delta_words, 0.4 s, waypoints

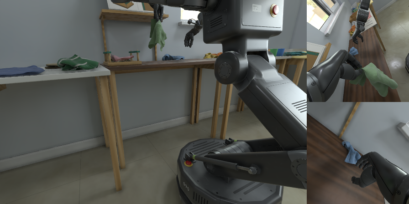R 293 -55 1286, -8 98 16, -41 -18 90, 37, tips 15 21 124, 21 73 125, 4 73 125, -13 74 122, -27 75 110. L 41 -209 1083, 2 100 3, -74 4 -67, 0, tips 15 -40 124, 21 -55 126, 4 -53 126, -13 -47 122, -27 -49 110. Base. Camera 848, -1 32 95, 100 3 0

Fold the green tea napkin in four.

R right 0 tipaway 0t500500500i500500500m500500500r500500500l500500500 L right 23 down 13 away 6 tipnear 2 cw 8 tipleft 1t502479491i499513495m500507497r500500500l500500500 B500500500
